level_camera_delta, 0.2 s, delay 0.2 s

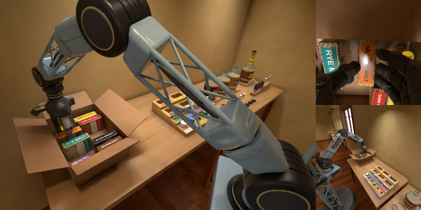R -410 552 611, 2 100 0, -65 1 76, 29, tips 0 -28 176, 30 24 178, 0 24 178, -30 25 178. Base. Camera 667, 3 54 84, 100 -5 0

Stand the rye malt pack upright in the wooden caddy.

R487498516501500501498t500502500i500500500m500500500r500499500 B500500500
